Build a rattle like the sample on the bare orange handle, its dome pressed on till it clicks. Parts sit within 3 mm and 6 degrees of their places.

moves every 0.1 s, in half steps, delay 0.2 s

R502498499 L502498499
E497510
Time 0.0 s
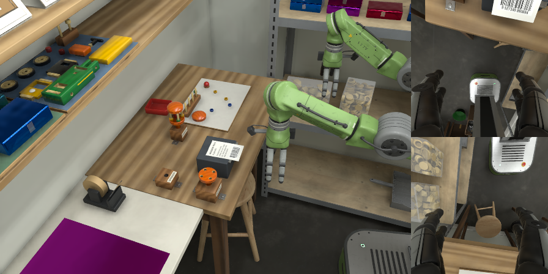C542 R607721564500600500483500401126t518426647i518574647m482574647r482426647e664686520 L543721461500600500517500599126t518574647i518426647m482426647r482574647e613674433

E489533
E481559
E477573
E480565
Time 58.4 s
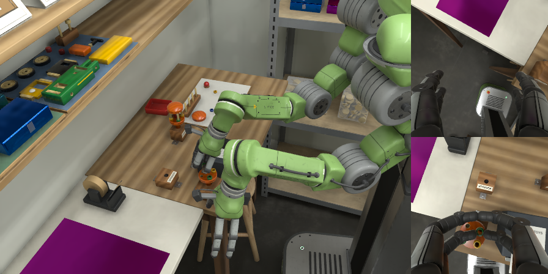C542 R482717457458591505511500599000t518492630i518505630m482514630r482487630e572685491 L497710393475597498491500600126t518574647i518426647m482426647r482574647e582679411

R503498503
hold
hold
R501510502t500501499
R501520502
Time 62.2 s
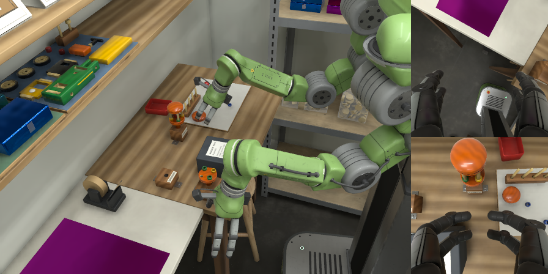C542 R487719527461591516540501592025t518480631i518521630m482520631r482479631e583690511 L497710393474597498491500600126t518574647i518426647m482426647r482574647e582679411

R508520598503514501500
R508522598501512502500
R508524598500512500500
R508526598502514499500
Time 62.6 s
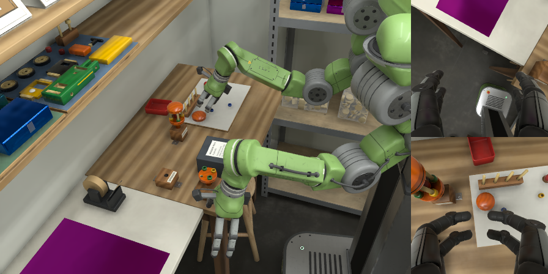C542 R489724549463591519548501588025t518480631i518521630m482520631r482479631e583691516 L497710393474597498491500600126t518574647i518426647m482426647r482574647e582679411

R506524599503514501500
R507524596503512501500
R509526595503512501500
R507524591501514502500
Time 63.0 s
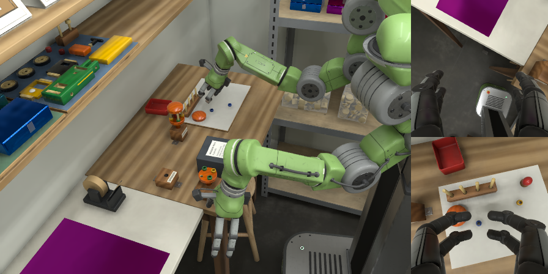C542 R490729568465591523556500583025t518480631i518521630m482520631r482479631e580691523 L497710393474597498491500600126t518574647i518426647m482426647r482574647e582679411

R506522585500512500500
R505518577502510499500
R505516564503510501500
R505512548501508502500
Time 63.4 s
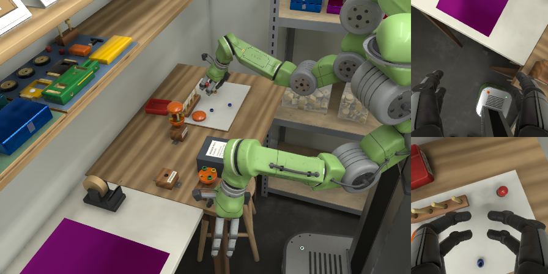C542 R491734587468591526563500578025t518480631i518521630m482520631r482479631e575689530 L497710393474597498491500600126t518574647i518426647m482426647r482574647e582679411

R503508536
R502504523503502501500
R502500508
hold
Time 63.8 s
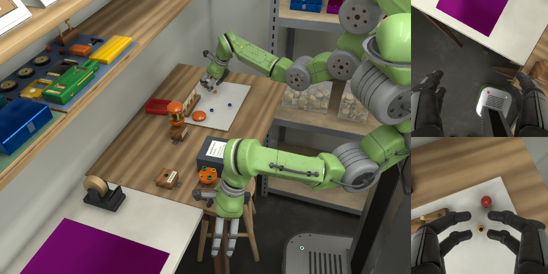C542 R491737596468591527566500575025t518480631i518521630m482520631r482479631e574688534 L497710393474597498491500600126t518574647i518426647m482426647r482574647e582679411

R501498497500500500500
hold
hold
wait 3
R503498497
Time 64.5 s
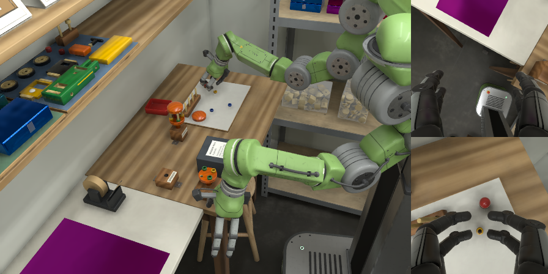C542 R491737596468591528566500575025t518480631i518521630m482520631r482479631e574688534 L497710393474597498491500600126t518574647i518426647m482426647r482574647e582679411

hold
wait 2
R503510497500502500500
R506520495
R505526496
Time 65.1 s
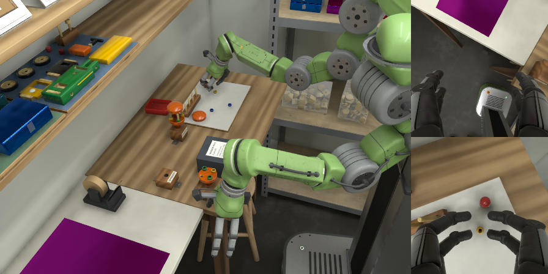C542 R491738596469591528566500575025t518480631i518521630m482520631r482479631e574689534 L497710393474597498491500600126t518574647i518426647m482426647r482574647e582679411

R502526499501500502500
R502522499
R504516498
R502508499
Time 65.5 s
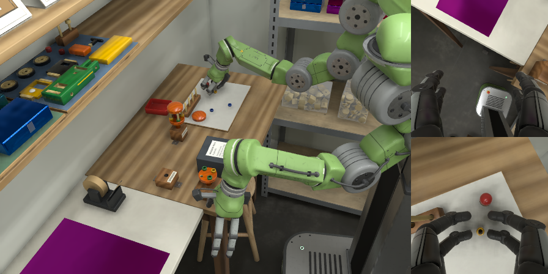C542 R492743595468591528566500575025t518480631i518521630m482520631r482479631e575690533 L497710393474597498491500600126t518574647i518426647m482426647r482574647e582679411

hold
hold
hold
hold
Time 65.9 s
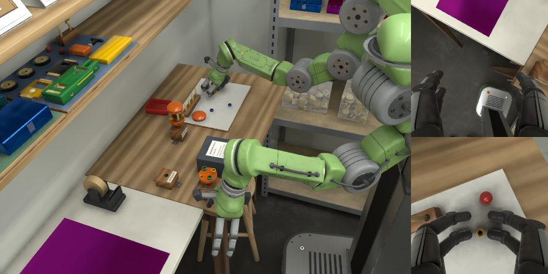C542 R492744596468590528566500575025t518480631i518521630m482520630r482479630e575690533 L497710393474597498491500600126t518574647i518426647m482426647r482574647e582679411

R500504500
Rr500500501
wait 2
Rt500505500i500495500m500496501r500504501
hold
Rm500495500r500505500
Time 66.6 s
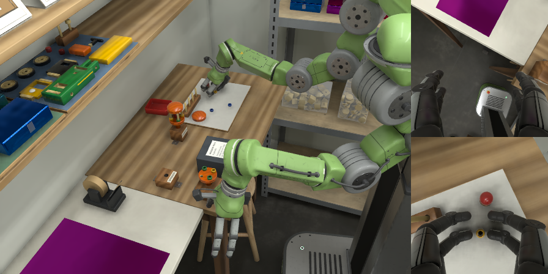C542 R492744596468591528566500575024t518481631i518520630m482520630r482480630e574690533 L497710393474597498491500600126t518574647i518426647m482426647r482574647e582679411

Rt500503500i500495500m500495500r500505500
Ri500495500m500495500r500505500
Rt500503500i500495500m500495500r500505500
Rt500503500i500495500m500496500r500505500
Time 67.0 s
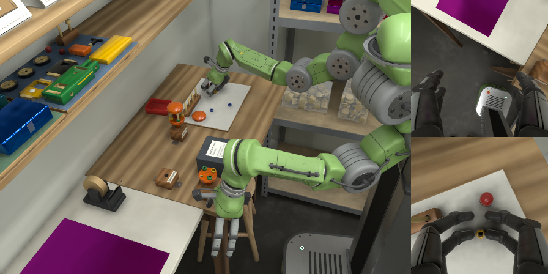C542 R491744596468591528566500575014t518485631i518515630m482516630r482485630e574690533 L497710393474597498491500600126t518574647i518426647m482426647r482574647e582679411

Rt500503500i500495500m500501500r500499500
Rt500504500i500495500m500501500r500499500
Rt500504500i500495500
Rt500504500i500495500
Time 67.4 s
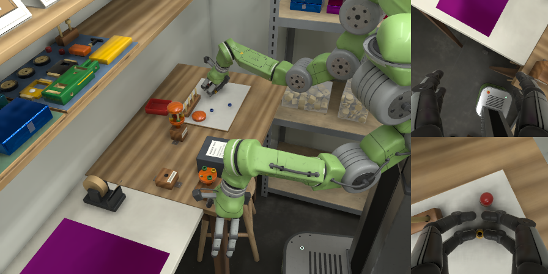C542 R491744596468591528566500575003t518489631i518509631m482514630r482486630e574690533 L497710393474597498491500600126t518574647i518426647m482426647r482574647e582679411

Rt500504500
Rt500504500i500498500
Rt500500499i500498498m500499500r500501500
Rt500500498i500496497m500497499r500503499
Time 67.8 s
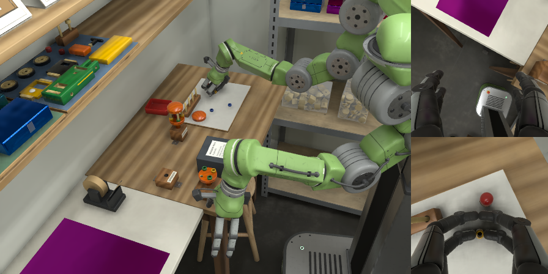C542 R491744596468591528566500575000t518492631i518506631m482514630r482486630e574690533 L497710393474597498491500600126t518574647i518426647m482426647r482574647e582679411

hold
R504502498
R504498498
R504494498
R502490499
R502484499
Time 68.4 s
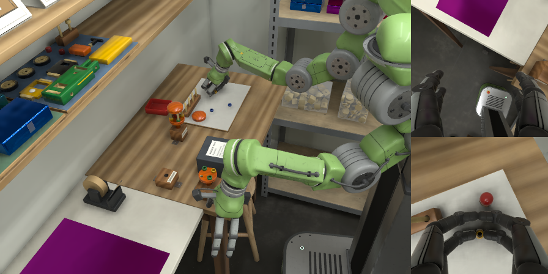C542 R492744596468591528566500575000t518492630i518505630m482514630r482486630e574690533 L497710393474597498491500600126t518574647i518426647m482426647r482574647e582679411

R502472499
R502464499
R502458499
R502464499
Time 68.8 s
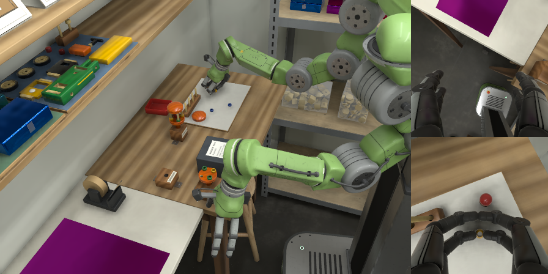C542 R492740596468591528566500575000t518492630i518505630m482513630r482487630e574689533 L497710393474597498491500600126t518574647i518426647m482426647r482574647e582679411

R501482497499500498500
hold
hold
hold
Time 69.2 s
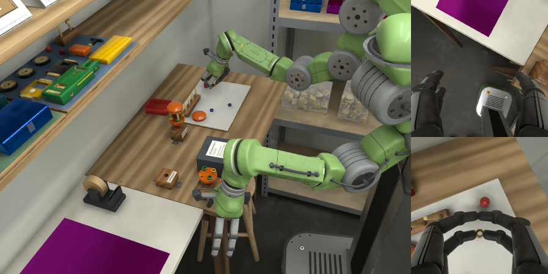C542 R492734595469591528566500575000t518492630i518505630m482513630r482487630e574688534 L497710393474597498491500600126t518574647i518426647m482426647r482574647e582679411

hold
hold
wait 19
R501496482500496500500
R499492461500490500500
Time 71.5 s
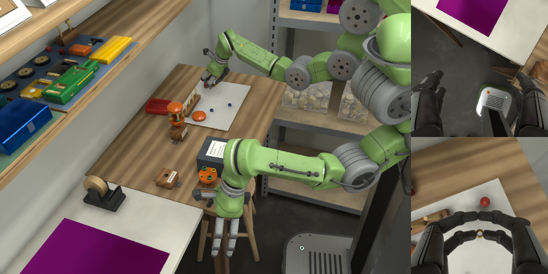C542 R492734595469591528566500575000t518492630i518505630m482513630r482487630e574688534 L497710393474597498491500600126t518574647i518426647m482426647r482574647e582679411

R497490437500486500500
R496486420501482502500
R494484406500480500500
R493484400500478500500
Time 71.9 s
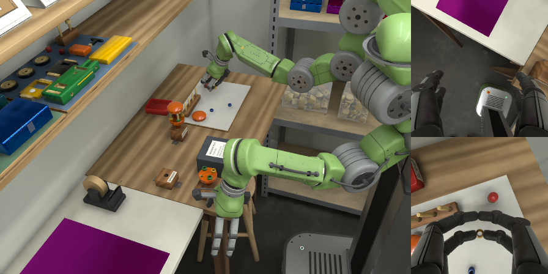C542 R491733585466591525560500580000t518492630i518505630m482513630r482487630e577690528 L497710393475597498491500600126t518574647i518426647m482426647r482574647e582679411

R493486395500476500500
R493486395498476501500
R493484395498476501500
R493484395499476498500
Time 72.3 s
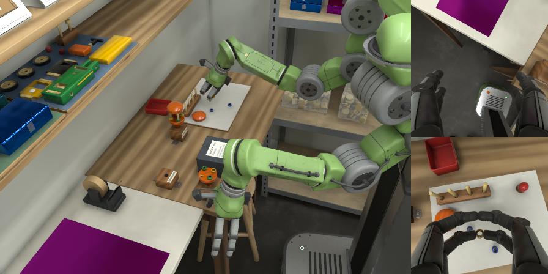C542 R489729560462590519544499590000t518492630i518505630m482513630r482487630e582692520 L497710393475597498491500600126t518574647i518426647m482426647r482574647e582679411

R492484398499476498500
R492484398498476501500
R494484397498478501500
R494484397497478499500
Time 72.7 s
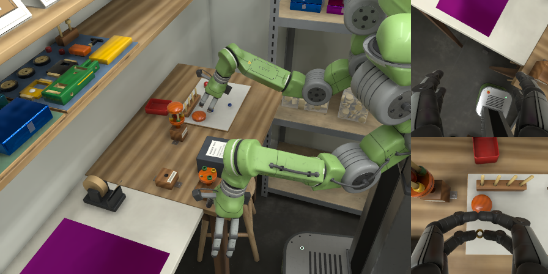C542 R486726537459590512527499596000t518492630i518505630m482513630r482487630e584692515 L497710393475597498491500600126t518574647i518426647m482426647r482574647e582679411

R492484396498476501500
R492484396500476500500
R494484397500476500500
R494484397497476499500
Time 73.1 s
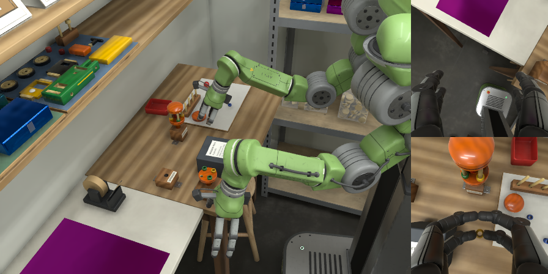C542 R484722514458591505510499600000t518492630i518505630m482513630r482487630e584691510 L497710393475597498491500600126t518574647i518426647m482426647r482574647e582679411

R492484398497476499500
R492484398498476501500
R494484397498476501500
R495484399498476501500
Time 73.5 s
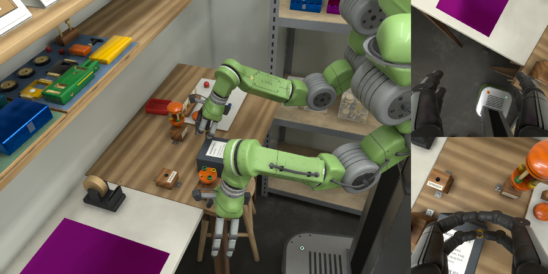C542 R482719490458591497492499600000t518492630i518505630m482513630r482487630e580689505 L497710393475597498491500600126t518574647i518426647m482426647r482574647e582679411

R492482398498476501500
R493482400498478501500
R495484403498478501500
R494486410498478501500
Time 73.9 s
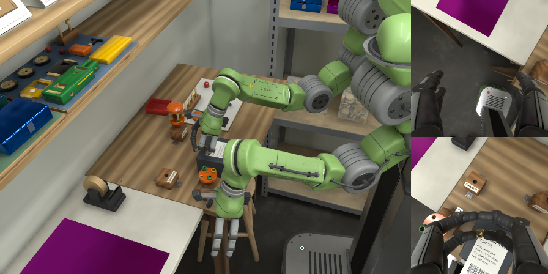C542 R481716470459591491476499597000t518492630i518505630m482513630r482487630e574686498 L497710393474597498491500600126t518574647i518426647m482426647r482574647e582679411

R496490425498482501500
R496496440498486501500
R500510467498492501500
R502520490
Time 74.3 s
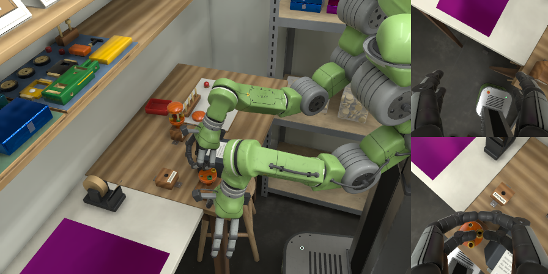C542 R479714450461591485461499592000t518492630i518505630m482513630r482487630e569683492 L497710393474597498491500600126t518574647i518426647m482426647r482574647e582679411

R503516501
hold
R501498502500498500500
hold
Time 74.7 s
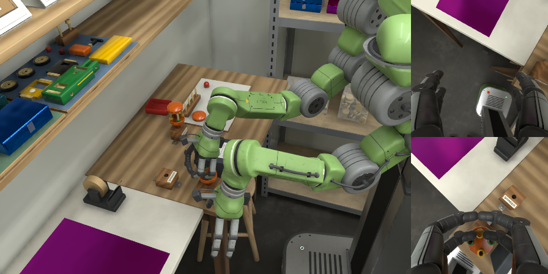C542 R479717448461591484460500592000t518492630i518505630m482513630r482487630e569684492 L497710393474597498491500600126t518574647i518426647m482426647r482574647e582679411

R503498501500500500500
hold
hold
hold
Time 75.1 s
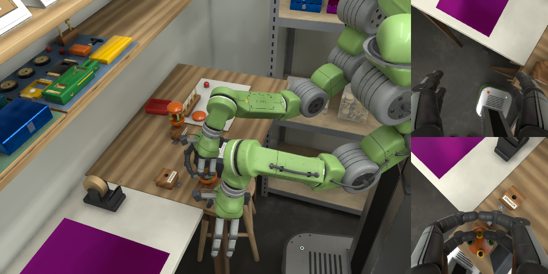C542 R479717448461591483460500592000t518492630i518505630m482513630r482487630e569684491 L497710393474597498491500600126t518574647i518426647m482426647r482574647e582679411

hold
R502498504
R503498505
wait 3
R501510502
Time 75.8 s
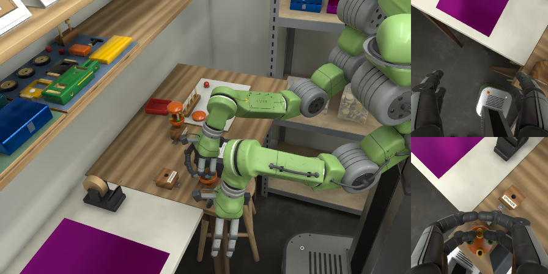C542 R479717448461591483460500592000t518492630i518505630m482513630r482487630e569684492 L497710393475597498491500600126t518574647i518426647m482426647r482574647e582679411

R501520502
R501520502
R503516501
R503508501
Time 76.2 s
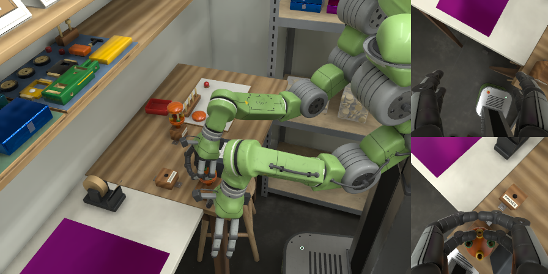C542 R479721448461591483460500592000t518492630i518505630m482513630r482487630e570685492 L497710393474597498491500600126t518574647i518426647m482426647r482574647e582679411

hold
hold
hold
hold
hold
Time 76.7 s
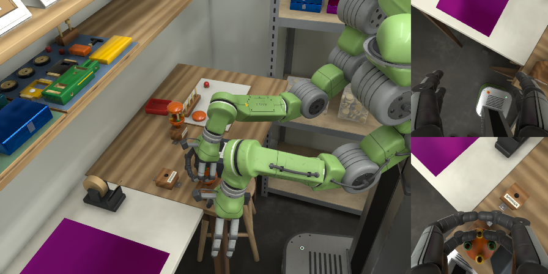C542 R479722448461591484460500592000t518491630i518505630m482513629r482487629e570685492 L497710393474597498491500600126t518574647i518426647m482426647r482574647e582679411

hold
hold
Rt500500499i500500499m500500499r500500499
Rt500493501i500508500m500505500r500495500
Rt500485502i500518501m500511501r500489501
Rt500484501i500520501m500512502r500488502
Rm500509501r500491501
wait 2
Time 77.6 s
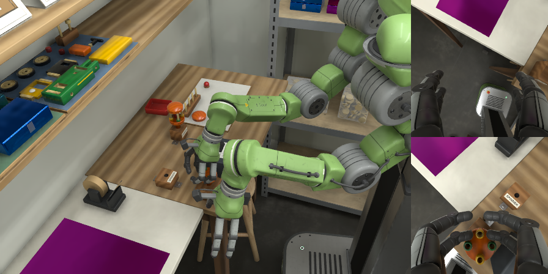C542 R479722448461591483460500592031t518476631i518523631m482524631r482476631e570685492 L497710393475597498491500600126t518574647i518426647m482426647r482574647e582679411

Rt500499500
hold
hold
R502488504498502501500
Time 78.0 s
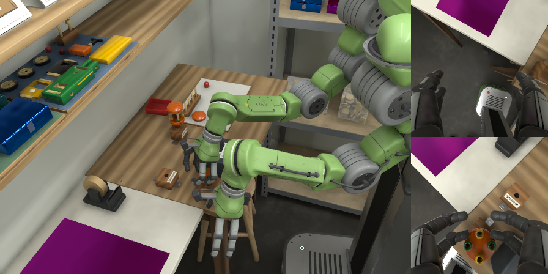C542 R479722448461591483460500592036t518474631i518526631m482526631r482474631e570685492 L497710393474597498491500600126t518574647i518426647m482426647r482574647e582679411

R503470505
R504470527500504500500
R504486560500512500500
R505500586500518500500
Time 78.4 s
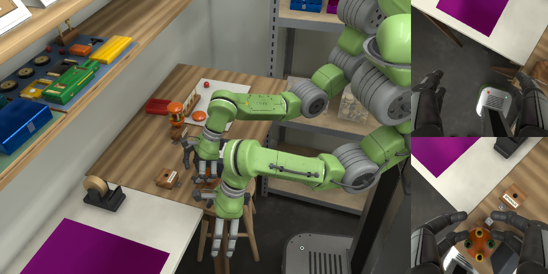C542 R479718451461590484462500592036t518474631i518526631m482526631r482474631e570684493 L497710393475597498491500600126t518574647i518426647m482426647r482574647e582679411

R504506599500520500500
R505510606500522500500
R505512606502524499500
R505510606502522499500
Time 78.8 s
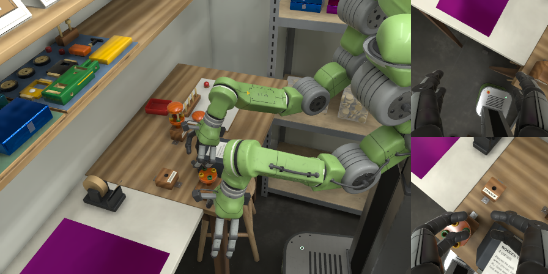C542 R479718468459590488473501596036t518474631i518526631m482526631r482474631e575687500 L497710393474597498491500600126t518574647i518426647m482426647r482574647e582679411

R504510604500522500500
R505510606500524500500
R505510606502522499500
R503510607502522499500
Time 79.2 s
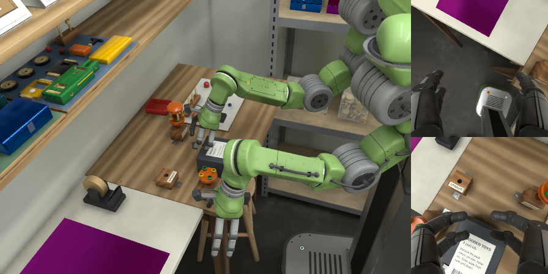C542 R480721492458590495490501600036t518474631i518526631m482526631r482474631e579690507 L497710393474597498491500600126t518574647i518426647m482426647r482574647e582679411

R503510607502524499500
R504510604503524501500
R504510604501522502500
R504510604500522500500
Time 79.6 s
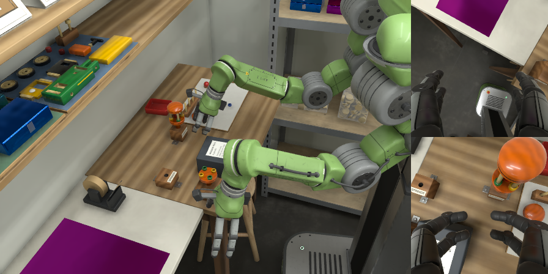C542 R481724519458591504510501599036t518474631i518526631m482526631r482474631e580691512 L497710393474597498491500600126t518574647i518426647m482426647r482574647e582679411

R505510606502522499500
R505510606502522499500
R504510604502524499500
R504510604503524501500
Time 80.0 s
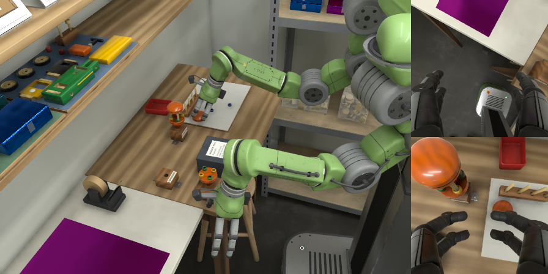C542 R481726542459591510526501597036t518474631i518526631m482526631r482474631e579690518 L497710393474597498491500600126t518574647i518426647m482426647r482574647e582679411

R504510604501522502500
R504508604500522500500
R504508604502522499500
R504510604503522501500
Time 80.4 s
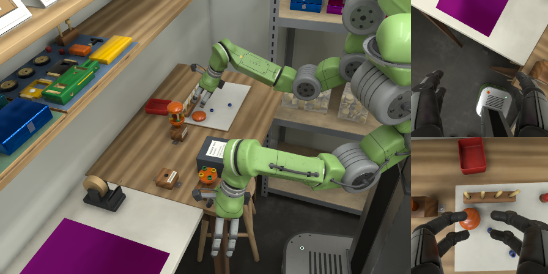C542 R482729563461591516541501591036t518474631i518526631m482526631r482474631e575689525 L497710393474597498491500600126t518574647i518426647m482426647r482574647e582679411

R504508604503522501500
R505508601502522499500
R502508596500522500500
R502506585501520502500
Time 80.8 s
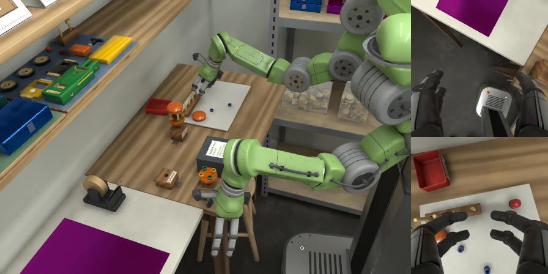C542 R482731586465591522555501583036t518474631i518526631m482526631r482474631e569686534 L497710393474597498491500600126t518574647i518426647m482426647r482574647e582679411

R502504572503516501500
R504502556503512501500
R503500540503508501500
R502500523500506500500
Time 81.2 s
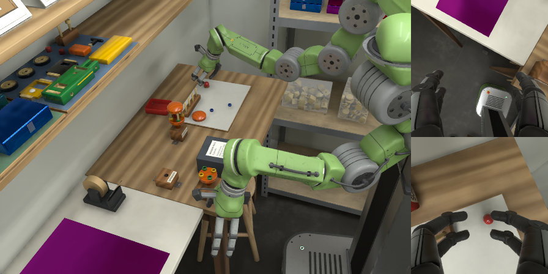C542 R483733606469591527567501575036t518474631i518526631m482526631r482474631e564681542 L497710393474597498491500600126t518574647i518426647m482426647r482574647e582679411

R500498509
hold
R501498497503500501500
hold
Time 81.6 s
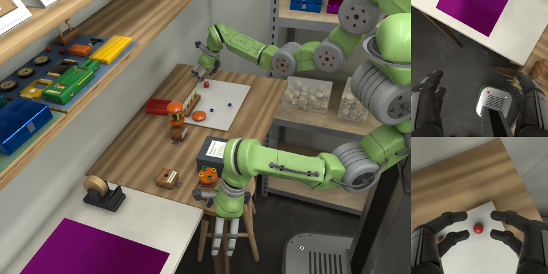C542 R483733609469591528569501573036t518474631i518526631m482526631r482474631e563680544 L497710393474597498491500600126t518574647i518426647m482426647r482574647e582679411

hold
hold
hold
R502498495
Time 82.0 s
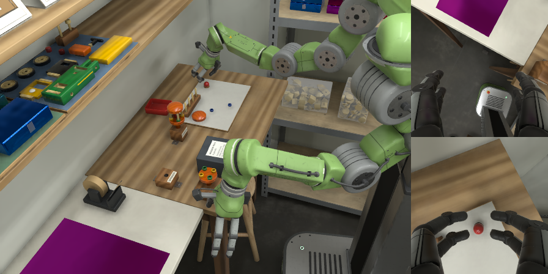C542 R483733609469591529569500573036t518474631i518526631m482526631r482474631e563680544 L497710393474597498491500600126t518574647i518426647m482426647r482574647e582679411

hold
hold
hold
R498510496
R496522495
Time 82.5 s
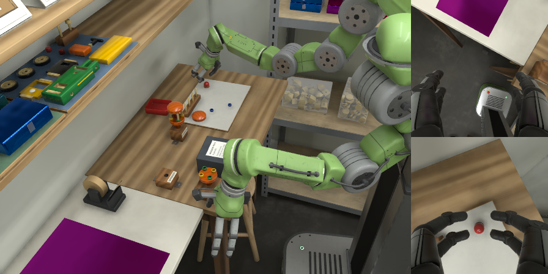C542 R483733609469591529569500573036t518474631i518526631m482526631r482474631e564681544 L497710393474597498491500600126t518574647i518426647m482426647r482574647e582679411

R497530497
R500530500
R504526498
R504518498
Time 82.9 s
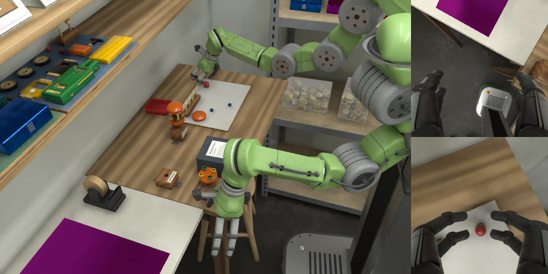C542 R482739608469591529569500573036t518474631i518526631m482526631r482474631e563681544 L497710393474597498491500600126t518574647i518426647m482426647r482574647e582679411

hold
R502500499
hold
hold
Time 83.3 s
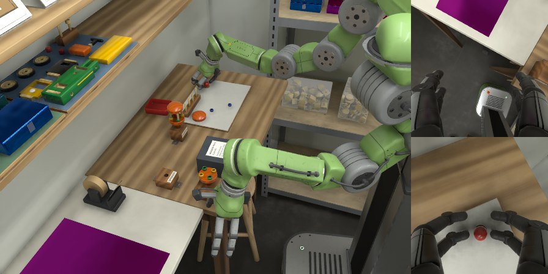C542 R482742608469591529569500573036t518474631i518526631m482526631r482474631e563682544 L497710393474597498491500600126t518574647i518426647m482426647r482574647e582679411

Rt500504500i500497500m500497500r500503500
Rt500510500i500491500m500492500r500508500
Rt500502499i500498499m500499499r500501499
Rt500502498i500496498m500496498r500504498
Rt500500499i500497500m500497500r500503500
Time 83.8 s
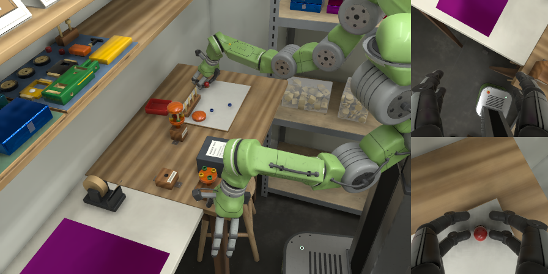C542 R482742608469591529569500573025t518479631i518521630m482522630r482478630e563682544 L497710393474597498491500600126t518574647i518426647m482426647r482574647e582679411

Ri500496501
Rt500503501i500496501m500496501r500504501
Rt500504500i500496500m500502500r500504500
R501498497m500502500r500500501
